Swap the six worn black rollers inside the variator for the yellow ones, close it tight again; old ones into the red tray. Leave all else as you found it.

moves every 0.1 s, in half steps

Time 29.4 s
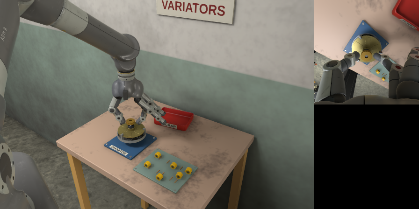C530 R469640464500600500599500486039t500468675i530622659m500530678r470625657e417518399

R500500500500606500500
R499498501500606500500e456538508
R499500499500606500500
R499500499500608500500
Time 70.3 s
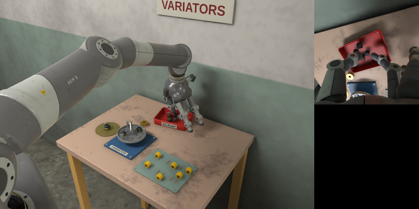C530 R515652497501598518561514422023t500476675i530621660m500522678r470620661e460559407

R487468490497502500500t500504499i500504497m500493498r500505496
R467462479493502502500t500501500i500502498m500498500r500503497
R440458464487502502500t500505499i500499500m500492498r500499501e432444512
R419460449482504502500t500500501i500502498m500502501r500501499e411440509
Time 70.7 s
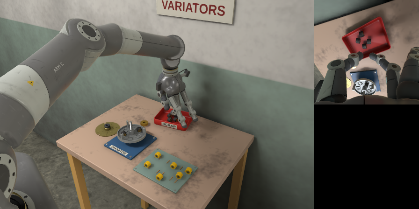C530 R506644491500599512559510420014t500479675i530620661m500517677r470624658e450549408

R409462442477506503500t500505499i500502498m500493498r500498502e411442500
R406462439476506505500t500498501i500503497m500504501r500501499e418450496
R404464438476504505500i500505496m500503501e418454490
R404466438477504503500i500503497
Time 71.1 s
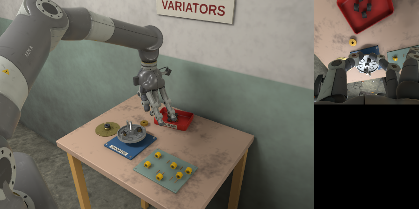C530 R485636477497600497556499417016t500479676i530620661m500519677r470624657e430536407

R404466438476506502500
R404474438475506503500i500505496
R416506446477504503500i500505496
R431542456483502503500
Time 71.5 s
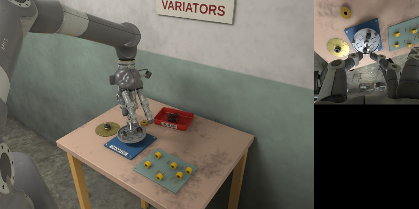C530 R465634465495598482553487416018t500478676i530623659m500519678r470625657e415529404

R457560472487502502500i500503497
R483554489
R497532497
R501510499
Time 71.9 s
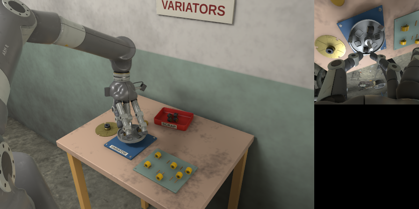C530 R462644462495597478552484416018t500478676i530624657m500519678r470625657e412534405

hold
hold
R500508500499500501500
R499516499
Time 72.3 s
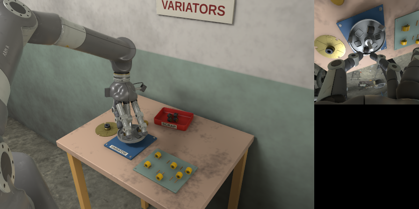C530 R461645462494597477552484416018t500478676i530624657m500519678r470625657e413535405

R499520499e499516504
R500518500e497514503
R500516500e500510503
R500514500t500504500m500497500e500510503
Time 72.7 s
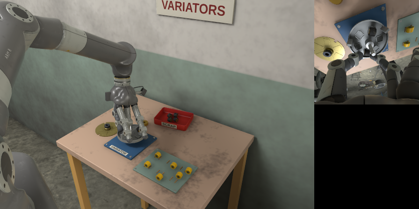C530 R461649462494597477553484416018t500478676i530624657m500519678r470625657e413538406

R499510499501502501500t500505500m500496500
Rm500500501
R499502499t500505500m500502500
Rt500506497i500498502m500489496r500497502
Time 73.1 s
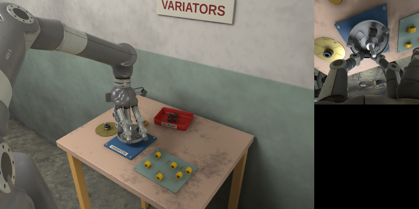C530 R461650462494597478552485416013t500483676i530624657m500519678r470625657e413538406

Rt500513494i500493506m500477490r500493506
Rt500518491m500468484r500493506
R499498499i500492506m500470485r500492506
R499488499i500492506m500470485r500492506
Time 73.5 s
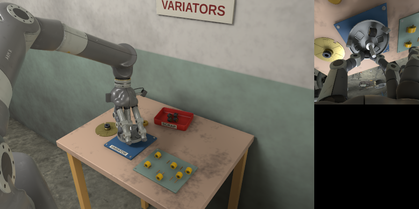C530 R461650462494597478552484416009t500484675i530616664m500516677r470616664e413538406

R499472499t500518492i500492506r500492506
R500448500i500492505r500492505
R504426501t500513494i500492505m500477490r500492505
R524412512503502497500t500507497i500492505m500486495r500492505
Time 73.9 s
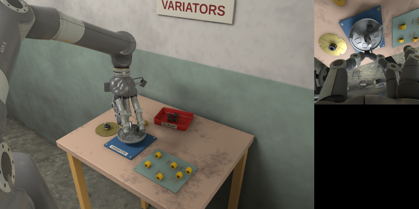C530 R462637462494598479552485416009t500484675i530607670m500516677r470607670e412532404

R547414526508504494500t500508497i500492505m500485495r500492505
R574458541511506491500t500507497i500492505m500487495r500492504
R597506552515508490500i500494503r500493503
R604536559518508490500t500510496i500497501m500483493r500495502e557552525
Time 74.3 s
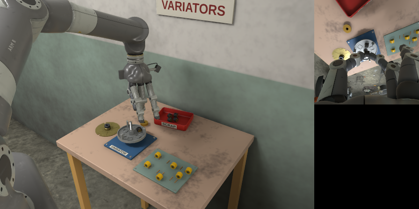C530 R480630473500599488546490412010t500483675i530598675m500516677r470597675e421530405

R604542559520508488500t500512495m500480491r500496502
R601542556521510487500t500514494i500498500m500477490
R603542558521510487500t500516493i500497501m500475488
R603544558522508488500t500518492m500472486
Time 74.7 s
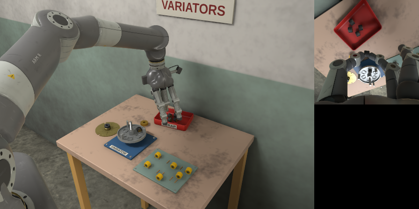C530 R502639486508600501540498408009t500483675i530596676m500515677r470594676e435543409

R601548556522508488500t500519491m500471485
R590558551521508490500
R573566543517506491500
R543562525511504494500
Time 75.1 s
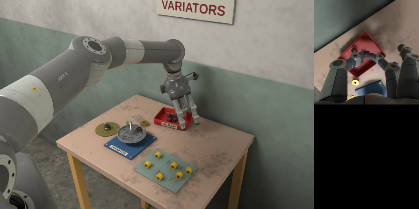C530 R520652496515598512535506407009t500483675i530595676m500515677r470594677e453559409

R516548510
R500526503
Rt500516493m500474488
Rt500511496i500498501m500482493r500498500
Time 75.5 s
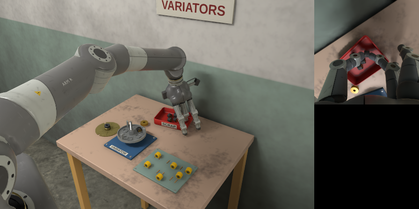C530 R521657496516598514535508407009t500483675i530595676m500515677r470594677e456564408

Rt500507497m500487495
Rt500506498i500499500m500490496r500499500
Rt500502499i500501500m500496499r500502500
Rt500500499m500501500
Rt500498500m500502500
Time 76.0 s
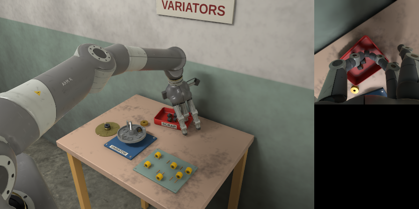C530 R521657496516598514535508407012t500481675i530595676m500517678r470595677e455564408

hold
Rt500499500
Rt500497500m500503500
R500498500
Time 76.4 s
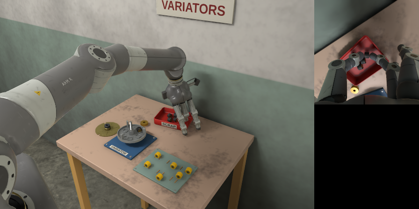C530 R521657496516598514535508407016t500479675i530595677m500519678r470594677e455564408

R500496500t500497500i500514492m500503500r500515492
R500492500t500497500i500521488m500502500r500521488
R500488500i500521487r500522486
R500480500i500516489m500501500r500514490
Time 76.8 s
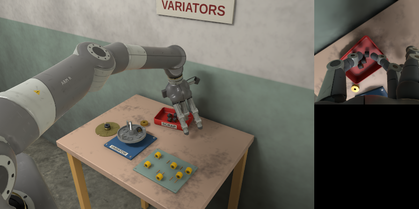C530 R521655497516598514535508407022t500476675i530615665m500522678r470615665e455563408

R497472497i500512490r500512490
R481468488497500500500t500504499i500506495m500492498r500506495
R459466474494502500500t500502500i500504496m500498500r500505495e432454510
R427468457489506497500t500505499i500499500m500491497r500501500
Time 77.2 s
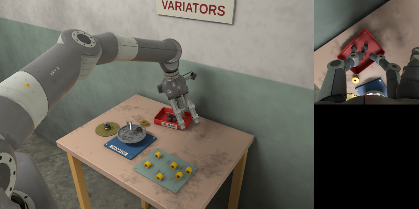C530 R515648492516598512534506406016t500478675i530623658m500518677r470623658e447555410

R404474444483508497500t500500501i500502498m500502501r500502498
R394478437483508497500
R394482434480510497500r500501499
R394484434480510497500
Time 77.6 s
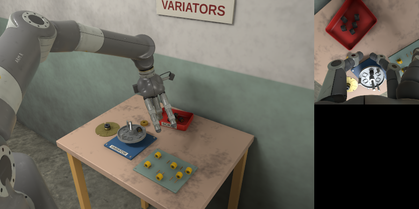C530 R492643478518598499527494404018t500478676i530625657m500519678r470625657e422543409

R399488438482508496500e402482480
R420500450486506497500e428496486
R449512467489504500500e456508491
R477512483492502500500e483510497
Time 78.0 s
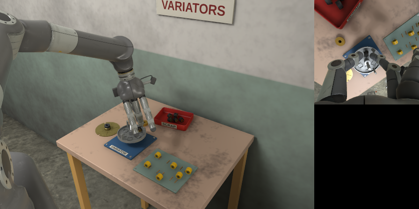C530 R477644468520597490523485404018t500478676i530625656m500519678r470625657e405541405

hold
hold
hold
R499510499
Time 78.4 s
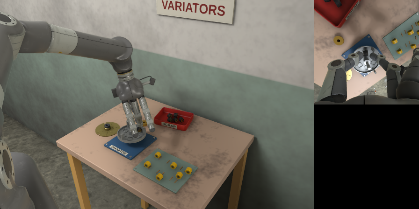C530 R477644468520597488523484404018t500478676i530625656m500519678r470625657e404541405

R499518499500502500500
R500522500
R500520500
R501516499
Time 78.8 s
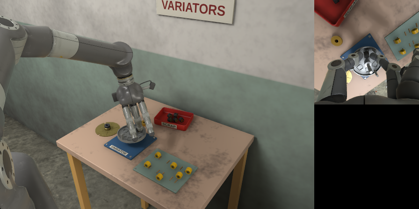C530 R476649468520597488523484404018t500478676i530625656m500519678r470625657e405544406

R501512499t500504500m500497500
R500508500t500505500m500496500
Rt500505500m500496500
Rt500505500m500501500
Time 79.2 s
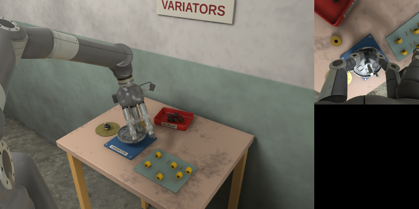C530 R476650468520597488523484404013t500482676i530625656m500518678r470625657e405545406

R501504499t500503499i500499501m500493498r500499501
Rt500510496i500495505m500481492r500495505
Rt500516492i500493506m500469485r500493506
R501500499t500518491i500493506m500469484r500493506
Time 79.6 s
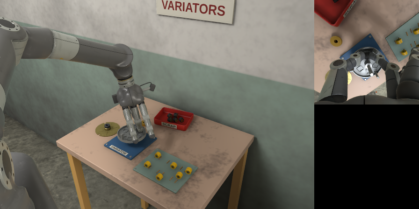C530 R477650468520597489523484404009t500484675i530620661m500516677r470620661e405545406

R500490500t500519491i500492506m500469484r500492506
R500476500i500492506m500469485r500492506
R503452500501498501500i500492506r500492506
R510436504501492504500i500492505r500492505
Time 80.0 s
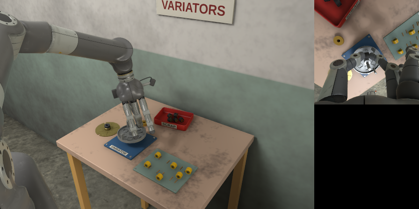C530 R477642469519598489524485404009t500484675i530611668m500516677r470611668e405541405

R537434522506472508500i500492505r500492505
R567448543512452514500i500492505r500492505
R589484555514436517500i500492505r500492505
R597518561519428515500
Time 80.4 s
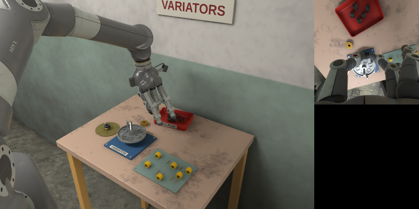C530 R492635478510599503561496421009t500484675i530602674m500516677r470602674e421532406

R597536563523428511500e632516508
R592544561526432508500e626534502
R574564547523446505500
R551578533518462501500
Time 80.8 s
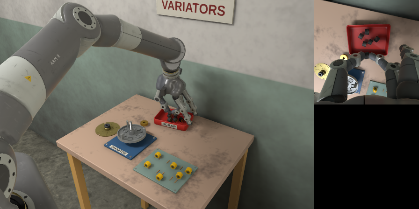C530 R510647490499598521589510456009t500484675i530600675m500516677r470599675e449540407

R524568518511480500500
R506548506
R499526499
R497508500
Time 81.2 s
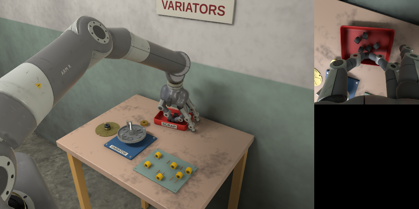C530 R512656492498597524592511462009t500484675i530599675m500516677r470599675e455547407

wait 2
Rt500514494m500476489
Rt500505498m500492497
Rt500499500m500501500
Rt500498500m500502500
Rt500497500m500502500
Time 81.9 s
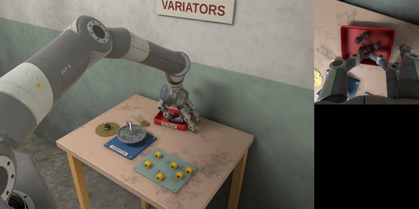C530 R511656492498597524592511462013t500482675i530599675m500518678r470599675e455547407

Rt500498500
Rt500496500m500503500
R500498500t500496500i500512492m500503500r500512492
R500496500t500496500i500518488m500503500r500518488
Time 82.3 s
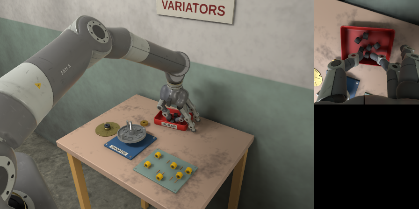C530 R511656492498597524592511462020t500478675i530604672m500521678r470604672e455547407

R500492500i500519487r500519487
R501488499i500515489r500515489
R500480500i500509493m500501500r500509493
R500474497500502500500t500499500i500505495r500505495
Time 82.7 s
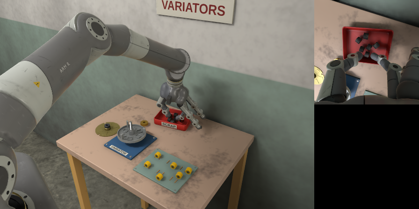C530 R512652492498597524592511461023t500476675i530623659m500522678r470623659e454545407

R501472479497512503500r500503497
R505474455493524507500i500502498
R511482425490542510500
R514494399485558513500
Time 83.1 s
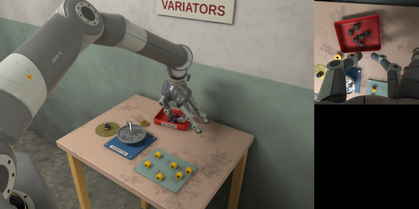C530 R513648479498598519578513439024t500475675i530625656m500523678r470624657e451537406

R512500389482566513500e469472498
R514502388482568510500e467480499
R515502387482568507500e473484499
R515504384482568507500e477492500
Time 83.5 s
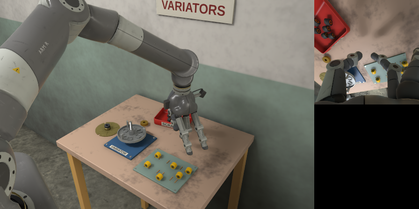C530 R516648454498600508536508407024t500475675i530625656m500523678r470624657e445530405

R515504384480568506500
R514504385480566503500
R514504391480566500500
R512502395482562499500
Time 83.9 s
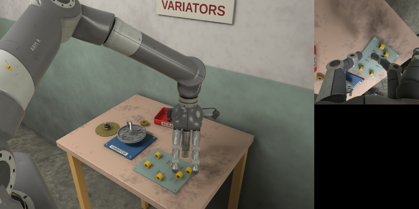C530 R519649429497600496486496401024t500475675i530625656m500523678r470624657e440530405

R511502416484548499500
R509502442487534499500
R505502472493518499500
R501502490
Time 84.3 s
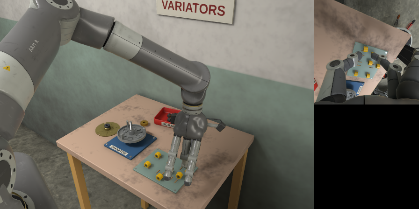C530 R521649418496599491464490407024t500475675i530625656m500523678r470624657e439531406

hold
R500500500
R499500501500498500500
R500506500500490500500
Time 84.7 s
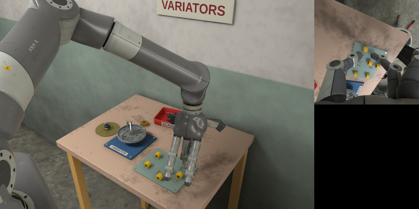C530 R520649418497599490466490407024t500475675i530625656m500523678r470624657e439532406

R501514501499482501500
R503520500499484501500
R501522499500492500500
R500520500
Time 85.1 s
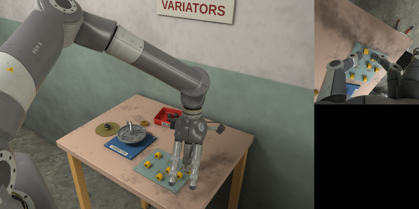C530 R521654418497599490475489404024t500475675i530625656m500523678r470624657e441533406

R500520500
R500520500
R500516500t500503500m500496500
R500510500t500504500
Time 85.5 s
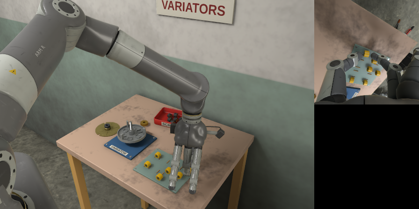C530 R521658418497599490475489404022t500476675i530625656m500521678r470624657e441536407

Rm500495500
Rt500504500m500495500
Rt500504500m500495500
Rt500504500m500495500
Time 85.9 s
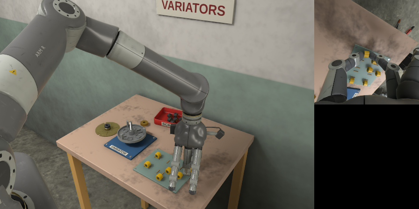C530 R521658418497599490475489404013t500480676i530625656m500517678r470624657e442536407

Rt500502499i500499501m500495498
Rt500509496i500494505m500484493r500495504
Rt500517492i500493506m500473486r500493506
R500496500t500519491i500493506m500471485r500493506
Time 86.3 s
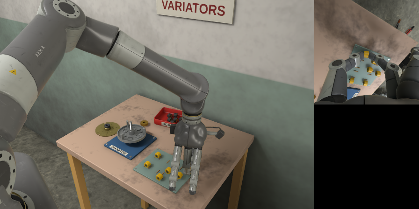C530 R521658418497599490475489404009t500482675i530620661m500514677r470620661e442536407

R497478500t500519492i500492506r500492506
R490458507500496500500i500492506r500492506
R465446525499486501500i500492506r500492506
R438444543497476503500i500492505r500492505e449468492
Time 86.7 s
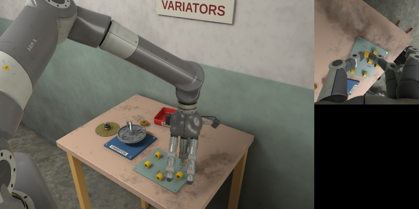C530 R515648422497599489482489402009t500482675i530611668m500514677r470611668e438530405

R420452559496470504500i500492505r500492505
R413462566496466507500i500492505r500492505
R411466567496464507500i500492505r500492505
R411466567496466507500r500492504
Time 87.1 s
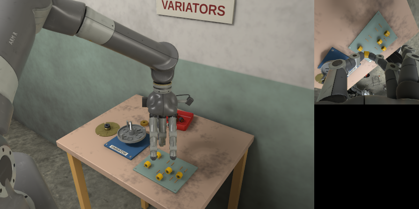C530 R496640436496599485508486401009t500482675i530602674m500514677r470602673e425524403

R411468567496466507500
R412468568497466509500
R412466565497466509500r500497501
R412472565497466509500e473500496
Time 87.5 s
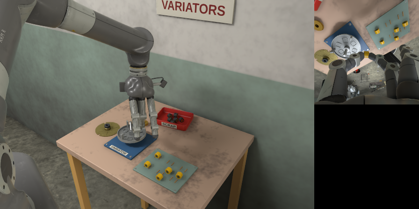C530 R476632451495598482535484408009t500482675i530599675m500514677r470596676e417521401

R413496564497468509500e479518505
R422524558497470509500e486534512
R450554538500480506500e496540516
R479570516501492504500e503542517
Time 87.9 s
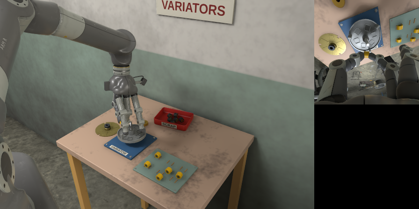C530 R462640462495598479552485416009t500482675i530599675m500514677r470595676e414528403

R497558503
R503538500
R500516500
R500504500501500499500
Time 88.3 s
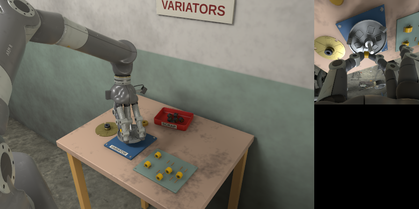C530 R462647462494598479553485416009t500482675i530599675m500514677r470595676e415533405

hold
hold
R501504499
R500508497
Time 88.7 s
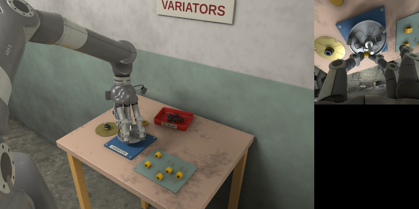C530 R462647462495598480553485416009t500482675i530599675m500514677r470595676e414533405

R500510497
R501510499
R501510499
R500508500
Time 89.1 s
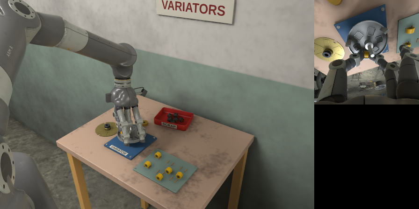C530 R462650462494598479552485416009t500482675i530599675m500514677r470595676e414535406

R500504500
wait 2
Rt500509496m500485494
Rt500501500m500499500
Rt500498500m500501500
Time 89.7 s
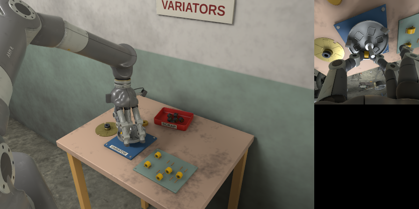C530 R462650462494598480552485416010t500482675i530599675m500515677r470595676e414535406

Rt500498500m500502500
hold
hold
hold
hold
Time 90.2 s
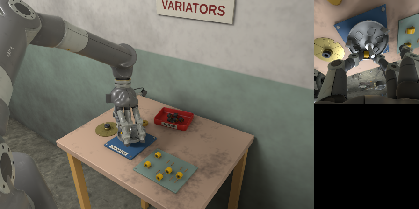C530 R462650462495598480552485416014t500480675i530599675m500517678r470595676e414535406

R500496500t500498500m500501499
R500492500
R501486499
R500484497i500511494m500503500r500512494
